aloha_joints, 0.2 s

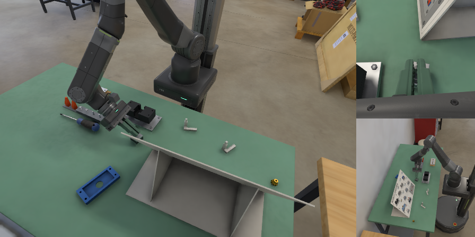R joints 15 54 85 49 73 40, 497 7 50, -8 77 -63, 99 10 0, 4. Torso joints 506. Base. Camera 852 330 612, -64 -28 -71, -46 88 7
[0.260, 0.946, 1.479, 0.862, 1.276, 0.698, 0.04, 0.506, 0.000, 0.000, 0.000]

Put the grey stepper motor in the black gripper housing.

[0.261, 0.890, 1.503, 0.855, 1.277, 0.746, 0.00, 0.506, 0.000, 0.000, 0.000]
